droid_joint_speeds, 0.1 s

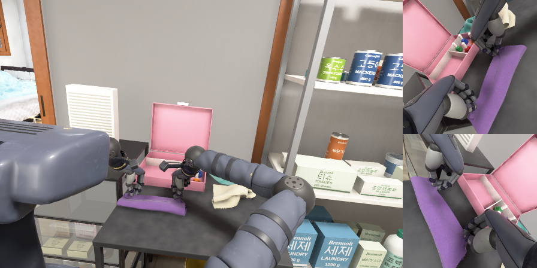R joints 118 49 -113 102 92 -58 32, 572 -199 34, -8 -3 -100, 92 37 -9, 0, tips 20 47 120, 26 54 126, 5 39 121, -10 43 56, -22 42 51. L joints 106 18 -97 84 89 -61 31, 586 -30 35, -7 5 -100, -78 62 9, 0, tips 16 -38 125, 24 -53 125, 7 -49 126, -10 -43 56, -22 -42 51. Torso joints 452. Base. Camera -154 -187 545, 94 -10 -33, -7 -99 9

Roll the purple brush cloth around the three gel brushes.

[0.00, 0.00, 0.00, 0.00, 0.00, 0.00, 0.00, 0.98, -0.015, -0.130, 0.040, 0.014, 0.106, 0.024, 0.005, 0.103, 0.025, 0.000, -0.006, 0.032, 0.005, -0.010, 0.020, 0.00, 0.00, 0.00, 0.00, 0.00, 0.00, 0.00, 1.00, -0.016, 0.160, 0.050, 0.011, -0.096, 0.021, 0.007, -0.131, 0.034, 0.000, 0.006, 0.032, 0.005, 0.006, 0.031, 0.000, 0.000, 0.000, 0.00]
